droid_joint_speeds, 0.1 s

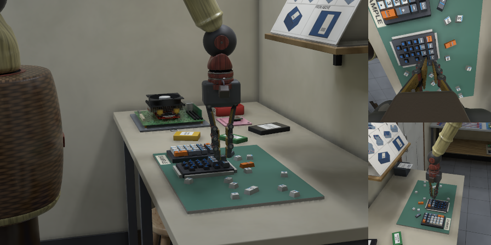R joints 12 34 36 84 0 25 -91, 592 -123 72, 1 -1 -100, 98 -19 1, 15. Torso joints 373. Base. Camera 131 -1502 483, 25 94 -23, 96 -26 -3

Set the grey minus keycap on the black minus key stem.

[-0.02, -0.02, 0.03, 0.05, 0.04, -0.04, -0.30, 0.90, 0.000, 0.000, 0.000, 0.00]
